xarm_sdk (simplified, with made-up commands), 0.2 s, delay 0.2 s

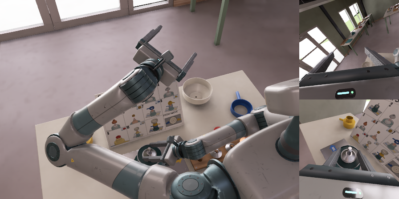R 499 160 926, 59 51 -62, 65 -76 -1, 68. L 506 54 1521, 61 -77 -21, -76 -49 -41, 128. Camera -117 435 2130, 58 -26 -77, -43 -90 -2
right.set_servo_cartesian([499.0, 160.0, 925.8, -179.0, -51.4, 39.5])
right.set_gripper_position(454)
left.set_servo_cartesian([506.2, 54.1, 1520.6, -116.4, -62.5, -117.9])
left.set_gripper_position(850)

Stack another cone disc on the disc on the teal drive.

right.set_servo_cartesian([484.8, 118.0, 960.8, -179.0, -51.2, 38.0])
left.set_servo_cartesian([506.3, 54.3, 1520.6, -116.3, -62.4, -117.9])
